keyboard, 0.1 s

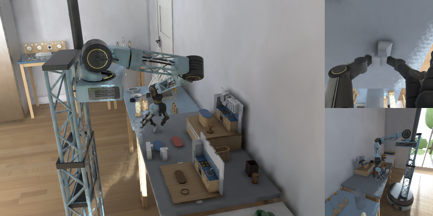R -61 983 1995, -1 98 18, -99 1 -11, 30, tips 0 -27 175, 30 120 161, 0 27 177, -30 117 164. Base. Camera 1046, -1 40 92, 100 3 0

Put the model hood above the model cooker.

> r1 x15 index 0 -4 2 ring 0 -1 2
